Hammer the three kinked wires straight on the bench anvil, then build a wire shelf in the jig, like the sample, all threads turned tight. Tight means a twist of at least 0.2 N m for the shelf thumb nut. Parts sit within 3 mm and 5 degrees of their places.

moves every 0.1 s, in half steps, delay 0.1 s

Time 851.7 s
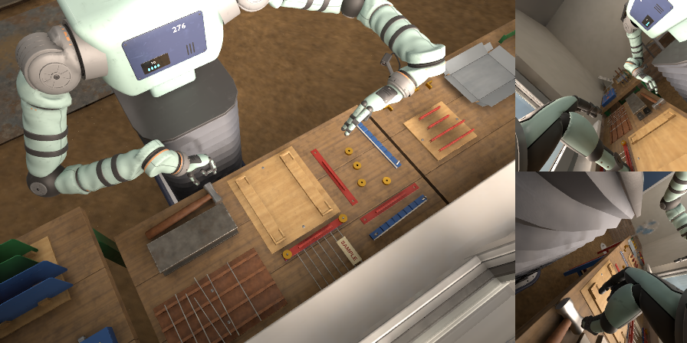C565 R459728352515597479580500560029t512511605i512568606m505537562e364698337 L557678365463590477567543560081t513511603i518414605m503410605e562659452

R497428500
R497418500
R499428501
R499448501e521482473
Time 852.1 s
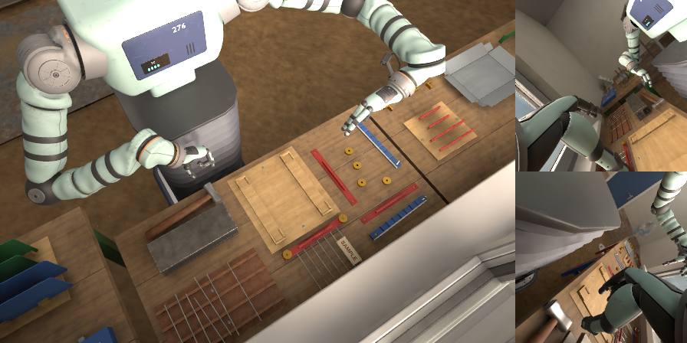C565 R459713352515597479580500560029t512511605i512568606m505537562e368694329 L557678365463590477567543560081t513511603i518414605m503410605e561659452

R497472500e511492488
hold
hold
hold
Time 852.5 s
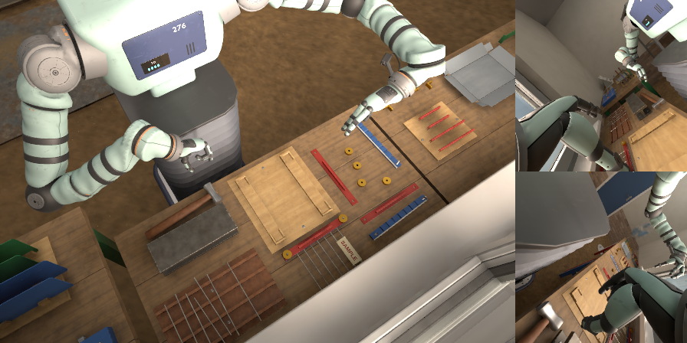C565 R459706352515597479580500560029t512511605i512568606m505537562e371691325 L557678365463590477567543560081t513511603i518414605m503410605e561659453

R499502501e499492487 L499502501
R499516501e500484462 L499516501e499530496
R500532500e506540495 L499534499e499552493
R500546500e529658625 L497546497501500501500e502560493
